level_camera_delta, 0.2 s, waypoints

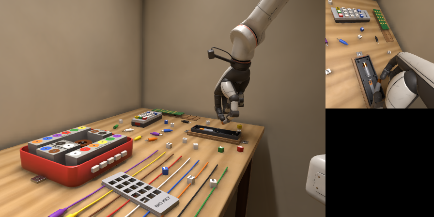R 231 218 818, 4 95 -30, -12 30 95, 25, tips 23 35 155, 23 99 158, 9 64 89, -15 61 80, -31 59 72. Base. Camera 281, 1 21 98, 100 -3 0

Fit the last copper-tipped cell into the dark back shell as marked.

R500503501499472500485t501514495i502486495m500500500r500500499l501500501 B500500500
